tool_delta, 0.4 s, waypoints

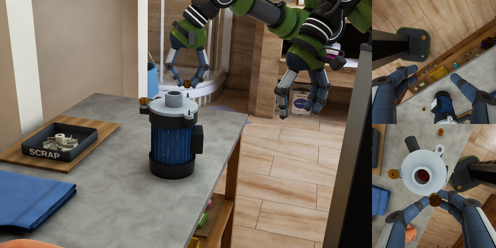R 13 313 1045, 0 100 1, 98 0 18, 15, tips 0 -16 145, 12 16 146, -12 16 147. L 248 304 840, 0 100 0, -85 0 -53, 63, tips 0 41 145, 12 -39 146, -12 -40 146. Base. Camera 588, 1 38 92, 100 -4 0

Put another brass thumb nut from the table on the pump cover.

R465502500500498488486t500510496i500491497m500491497 L500500500500500501501t500500500i500500500m500500500 B500500500
